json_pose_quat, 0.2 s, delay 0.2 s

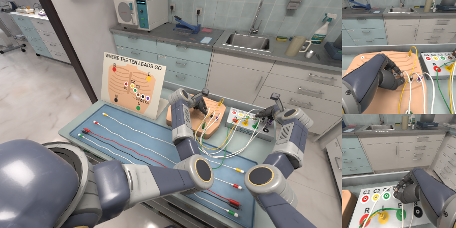R 784 -139 80, 27 53 -81, 91 -42 3, 0, tips 15 36 125, 17 56 126, 7 45 63, -10 43 57, -21 41 52. L 681 117 83, 16 -56 -81, -96 -27 -1, 0, tips 16 -36 124, 16 -58 126, 7 -44 65, -10 -42 57, -22 -41 52. Base. Camera 107 36 618, 63 31 -71, 45 -90 0
{"right": {"position": [0.784, -0.139, 0.080], "rotation": [0.156, -0.797, -0.517, -0.270], "gripper": 0.000, "thumb": [0.015, 0.036, 0.125], "index": [0.017, 0.056, 0.126], "middle": [0.007, 0.045, 0.063], "ring": [-0.010, 0.043, 0.057], "little": [-0.021, 0.041, 0.052]}, "left": {"position": [0.681, 0.117, 0.083], "rotation": [0.181, 0.757, -0.578, 0.246], "gripper": 0.000, "thumb": [0.016, -0.036, 0.124], "index": [0.016, -0.058, 0.126], "middle": [0.007, -0.044, 0.065], "ring": [-0.010, -0.042, 0.057], "little": [-0.022, -0.041, 0.052]}, "base": [0.000, 0.000, 0.000]}

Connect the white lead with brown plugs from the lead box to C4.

{"right": {"position": [0.783, -0.139, 0.069], "rotation": [0.146, -0.802, -0.520, -0.255], "thumb": [0.020, 0.070, 0.109], "index": [0.023, 0.023, 0.108], "middle": [0.006, 0.045, 0.063], "ring": [-0.010, 0.043, 0.056]}, "left": {"position": [0.680, 0.117, 0.074], "rotation": [0.182, 0.757, -0.578, 0.245], "thumb": [0.018, -0.055, 0.118], "index": [0.019, -0.039, 0.119], "middle": [0.007, -0.045, 0.064], "ring": [-0.010, -0.043, 0.057], "little": [-0.021, -0.042, 0.051]}}
